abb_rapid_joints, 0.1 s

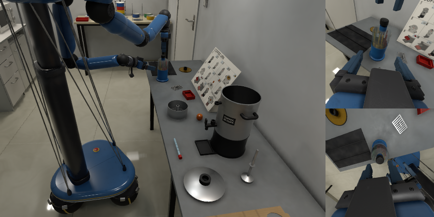R joints -24 52 57 0 -109 60, 648 33 1000, 0 0 -100, -59 -80 0, 48. L joints -34 -10 107 -44 -42 48, 527 39 899, 92 -6 -39, -6 -100 0, 94. Torso joints 685. Base. Camera -358 -1117 1520, 55 62 -56, 76 -65 3
T_ROB_R: MoveAbsJ [-23.7,51.9,57.2,0.0,-109.2,60.2], vmax, fine, tool0;
T_ROB_R: g_MoveTo 47.6;
T_ROB_L: MoveAbsJ [-34.1,-10.2,107.2,-43.8,-42.2,48.4], vmax, fine, tool0;
T_ROB_L: g_MoveTo 94.0;
Set_torso [685.1];
Set_base [0.0,0.0,0.0];

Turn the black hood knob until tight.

Stop;
